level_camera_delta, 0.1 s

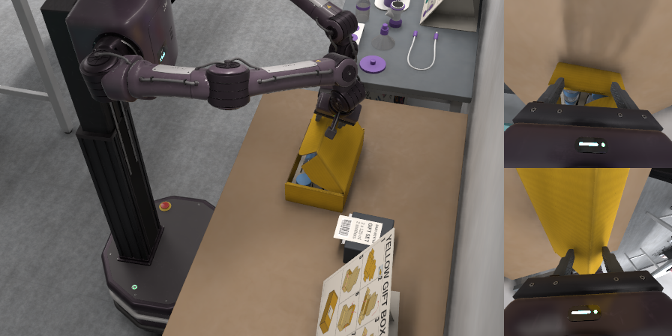R 142 1254 1288, -15 87 47, -94 -28 21, 53. L 177 1375 1423, -9 92 -38, 98 1 -21, 90. Base. Camera 1456, -4 74 67, 100 6 0

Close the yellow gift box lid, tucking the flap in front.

R486514506484497488499 L500505501501499499499 B500500500
